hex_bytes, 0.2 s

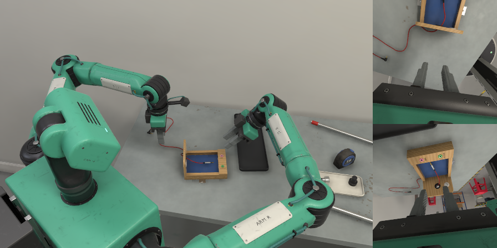R 100 908 894, -68 74 2, -2 1 -100, 34. L -132 880 898, -1 100 -1, -2 -1 -100, 30. Base. Camera 1047, -3 68 74, 100 5 0

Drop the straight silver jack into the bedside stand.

done
